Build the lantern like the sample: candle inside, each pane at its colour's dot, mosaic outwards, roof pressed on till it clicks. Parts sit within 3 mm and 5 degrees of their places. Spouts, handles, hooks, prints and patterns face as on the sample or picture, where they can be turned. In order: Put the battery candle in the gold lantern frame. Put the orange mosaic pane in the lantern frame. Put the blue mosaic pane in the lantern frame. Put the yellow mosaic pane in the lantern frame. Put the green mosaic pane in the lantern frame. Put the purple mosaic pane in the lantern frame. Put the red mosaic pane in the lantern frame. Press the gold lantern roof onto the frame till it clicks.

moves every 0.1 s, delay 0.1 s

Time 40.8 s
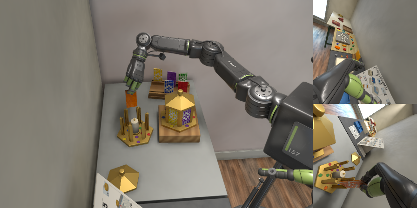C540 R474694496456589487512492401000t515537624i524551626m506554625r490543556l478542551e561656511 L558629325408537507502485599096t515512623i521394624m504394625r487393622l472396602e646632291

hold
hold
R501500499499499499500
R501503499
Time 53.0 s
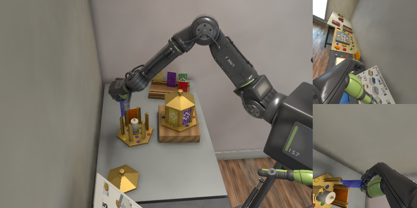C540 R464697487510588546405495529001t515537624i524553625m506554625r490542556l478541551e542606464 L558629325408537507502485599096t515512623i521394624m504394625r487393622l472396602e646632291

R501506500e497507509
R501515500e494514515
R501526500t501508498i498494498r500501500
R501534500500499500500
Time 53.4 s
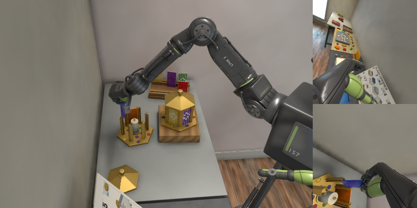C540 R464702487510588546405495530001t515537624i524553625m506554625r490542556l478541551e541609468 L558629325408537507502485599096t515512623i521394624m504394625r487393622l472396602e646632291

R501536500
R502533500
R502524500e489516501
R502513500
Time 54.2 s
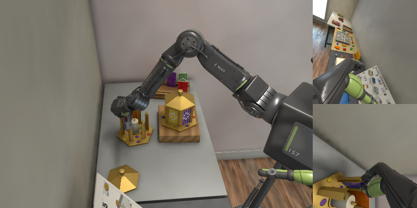C540 R464721486510588546404495529001t515537624i524552626m506554625r490543556l478541551e532621470 L558629325408537507502485599096t515512623i521394624m504394625r487393622l472396602e646632291

hold
R502498501t501504499i499497499m500498499
R502497501t501500500i500501500m500499500
Rt500498500i500502500m500502500
R501495499t500496500i500505500m500505500
R501488499t500490500i501512500m500512500r500499502l500499501
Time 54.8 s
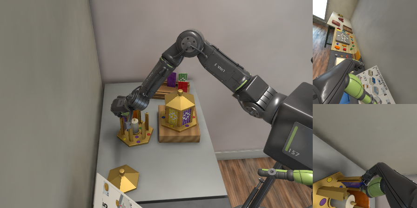C540 R464721487510588546404495529004t515535625i524554626m506555626r490543556l478541551e533621470 L558629325408537507502485599096t515512623i521394624m504394625r487393622l472396602e646632291

R502482501499501500500i500513500m500511500r500499504l501497503
R505481509498504501500t500495500i500508500m500507500l501498505
R510482520497508501500r500499506
R516484535494514502500e514490511
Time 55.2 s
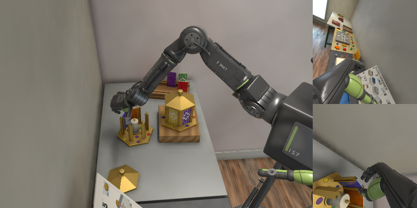C540 R465714489511589544406495533024t515527625i524566626m506566626r490542560l479539554e537616471 L558629325408537507502485599096t515512623i521394624m504394625r487393622l472396602e646632291

R521487548491520503500r500499504l500501503e516492516
R523490555491523504500r500499503e516496520
R525492558491525506500r500500502l500500502e516499521
R526494558491525507500l500500502e516502521
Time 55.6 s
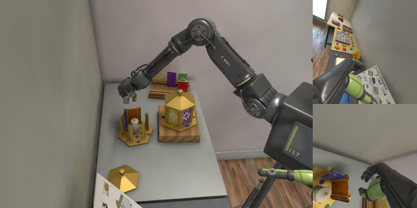C540 R475709510517595528420497560023t515527625i524566626m506566626r490540565l478540558e545613479 L558629325408537507502485599096t515512623i521394624m504394625r487393622l472396602e646632291

R526495557492524507500r500500501e515505521
R526496557493524507500l501500501e513507520
R526497557494525508500
R526498556495525509500
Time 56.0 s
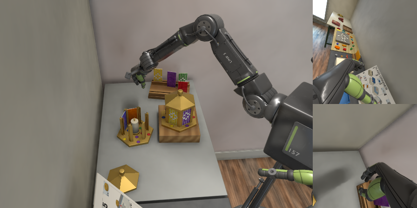C540 R486708535512599509449498586023t515528625i524566626m506566626r490540566l479540559e552616488 L558629325408537507502485599096t515512623i521394624m504394625r487393622l472396602e646632291

R527499556496525510500
R527501556497524510500
R526501555498524510500
R524503550499522509500
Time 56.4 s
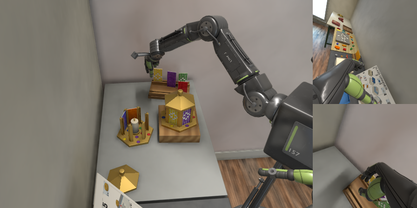C540 R497709560499600500484500599023t515528625i524566626m506566626r490540566l479540559e557623498 L559629325407537507502485599096t515512623i521394624m504394625r487393622l472396602e646632291

R521504543500520509500
R515506531501515506500
R510506519501509504500
R505503508501504502500
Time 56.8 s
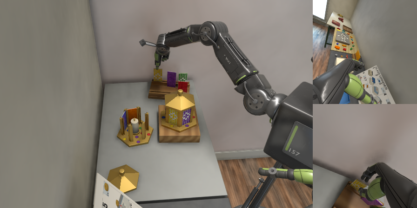C540 R505711576488599501509500600023t515528625i524566626m506566626r490540566l479540559e558629502 L559629326407537507502485599096t515512623i521394624m504394625r487393622l472396602e646632291

hold
hold
hold
hold
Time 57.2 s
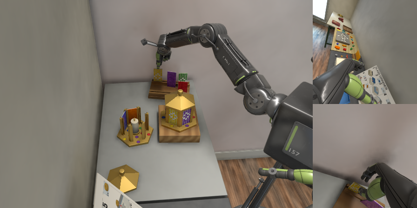C540 R506712578486599502513500599023t515528625i524566626m506566626r490540566l479540559e558631502 L559629325407537507502485599096t515512623i521394624m504394625r487393622l472396602e646632291

hold
R500499498
hold
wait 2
R499505498t500506500i500494500m500495500
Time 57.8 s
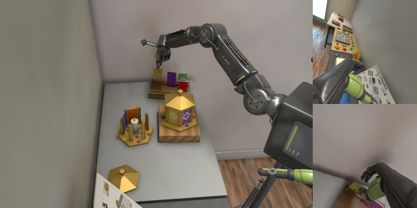C540 R506712578486599502513500599023t515528625i524566626m506566626r490540566l479540559e558631502 L559629325407537507502485599096t515512623i521394624m504394625r487393622l472396602e646632291

R499511498
R499514499t500506500i500494500m500494500
R500512499t500506500i500494500m500494500
R500508498t500505500i500494500m500494500
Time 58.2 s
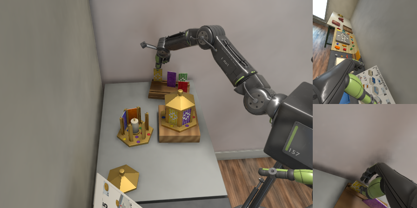C540 R505718578486599502513500599011t515533625i524560626m506560626r490540566l479540559e556634503 L559629325407537507502485599096t515512623i521394624m504394625r487393622l472396602e646632291

R500503498t500505500i500494500m500494500
R501500499t500506500i500494500m500494500
Rt500502499i500497499m500499499
Rt501506497i499497498m500498498r500500499l500500499
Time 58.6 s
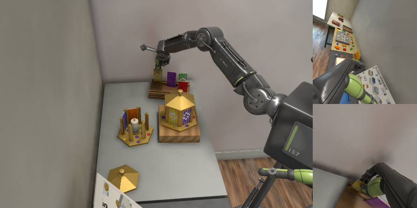C540 R505719578486599502513500599002t515537625i524554627m506554626r490540566l479540559e555635503 L559629325407537507502485599096t515512623i521394624m504394625r487393622l472396602e646632291

Rt501510496i498495497m500497497r500500497l500500497
Ri499497497
Rt501510497i499495498m500496499r500500497
Rr500500497l501501498
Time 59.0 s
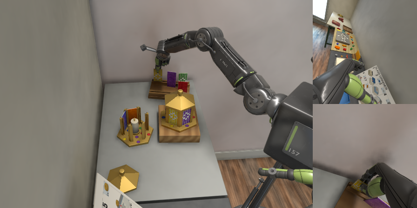C540 R505720578486599502513500599001t515538624i524554626m506554625r490540564l479540557e555635503 L558629326408537507502485599096t515512623i521394624m504394625r487393622l472396602e646632291

Rl501501498
R501497499r500500497l501501498
R500487499r500500497l500500498
R500475498
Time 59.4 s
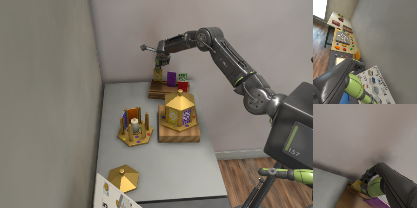C540 R505719578486599502513500599001t515538624i524554626m506554626r490540561l479541554e556634503 L559629325407537507502485599096t515512623i521394624m504394625r487393622l472396602e646632291

R500468495500501500500r500501497l500500498
R498466488500502500500e502480491
R492467473500505500500
R486470457500508500500r500501499l500501499
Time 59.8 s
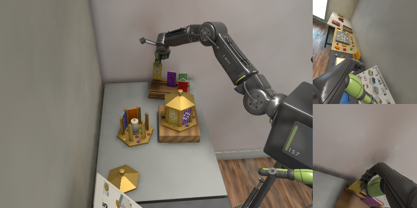C540 R504706574486599502516500599001t515538624i524554626m506554626r490541558l479541552e557624498 L559629326407537507502485599096t515512623i521394624m504394625r487393622l472396602e647632291

R483475448500509500500
R482480444500510500500
R481484441499511500500r499501499l500500499
R481487441499511500500e484487471
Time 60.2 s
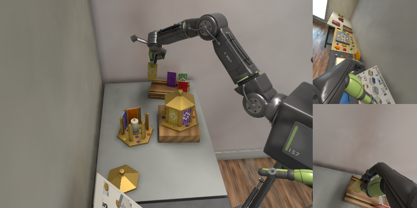C540 R496696551487599505530499596001t515538624i524554626m506554626r490542557l478542552e551613485 L558629325408537507502485599096t515512623i521394624m504394625r487393622l472396602e646632291

R481488442499511500500e483490471
R482489442499511500500e483494473
R481491441499511500500e483497474
R481492441499511500500e482501474
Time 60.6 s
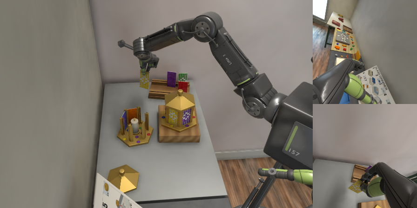C540 R487692529488599506543499590001t515538624i524554626m506554626r490542556l478541551e546609475 L558629325408537507502485599096t515512623i521394624m504394625r487393622l472396602e646632291

R481493441499511500500e483505478
R482494442499511501500e484509483
R482495442499511501500e483513488
R482497443500511500500e480517484
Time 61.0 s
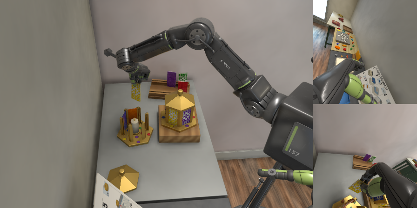C540 R477690500489599508559500581001t515538624i524554626m506554626r490542556l478541551e536612463 L558629325408537507502485599096t515512623i521394624m504394625r487393622l472396602e646632291

R483499446500511500500e478518476
R485501453499510501500e480517474
R489503466499507501500
R494505478499504501500
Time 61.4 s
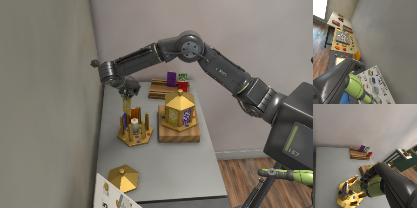C540 R469690477491599510570499571001t515538624i524554626m506554626r490542556l478541551e528619453 L558629325408537507502485599096t515512623i521394624m504394625r487393622l472396602e646632291

R498503491
R501499498
hold
hold
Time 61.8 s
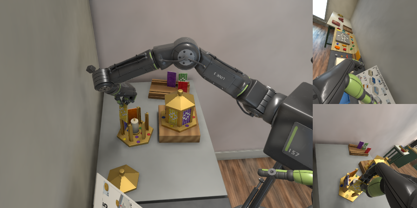C540 R468692473490599510572500569001t515538624i524554626m506554626r490542556l478541551e527620451 L558629325408537507502485599096t515512623i521394624m504394625r487393622l472396602e646632291

hold
hold
R502498501
R502497501
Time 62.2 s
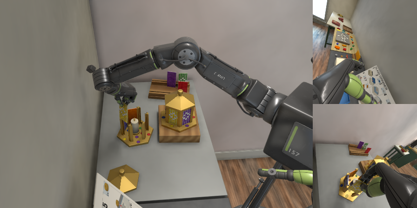C540 R468692473490599510572500569001t515538624i524554626m506554626r490542556l478541551e527620451 L558629325408537507502485599096t515512623i521394624m504394625r487393622l472396602e646632291

R502497501
hold
hold
R501499501500501497500
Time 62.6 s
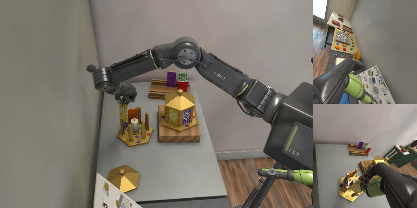C540 R468692474490599510572500569001t515538624i524554626m506554626r490542556l478541551e527620452 L558629325408537507502485599096t515512623i521394624m504394625r487393622l472396602e646632291

R501500501501502494500
R501502501501502494500
R502502500500502496500
R502500500500501498500
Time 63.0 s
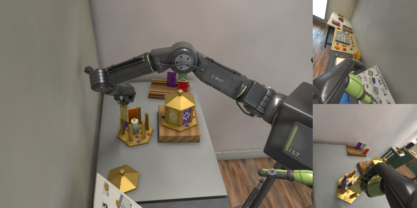C540 R468693474498599511574494568001t515538624i524554626m506554626r490542556l478541551e523626450 L558629325408537507502485599096t515512623i521394624m504394625r487393622l472396602e646632291

hold
hold
Rt502509498m499495497r500501500
R502499500
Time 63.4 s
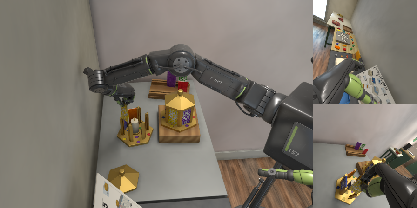C540 R468693474499599511574493567001t515538624i524554626m506554626r490542556l478541551e523626450 L558629325408537507502485599096t515512623i521394624m504394625r487393622l472396602e646632291

R502500500500500499500
R502502501
R502505501
R502507500
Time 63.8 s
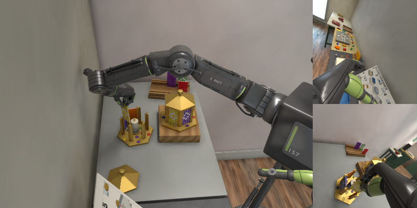C540 R468694474500599510574493567001t515538625i524554626m506554625r490543556l478541551e523627450 L558629325408537507502485599096t515512623i521394624m504394625r487393622l472396602e646632291

R502505500
hold
Rt501509497m500497499
hold
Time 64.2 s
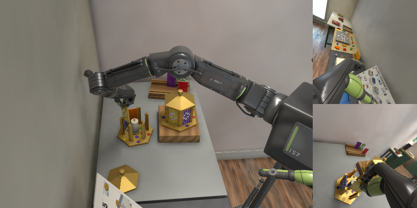C540 R468695474500599511574493567000t516538625i524554626m506553625r490543556l478541551e522628450 L559629325407537507502485599096t515512623i521394624m504394625r487393622l472396602e646632291

R501502500
R501498500
R501493501
R501490501
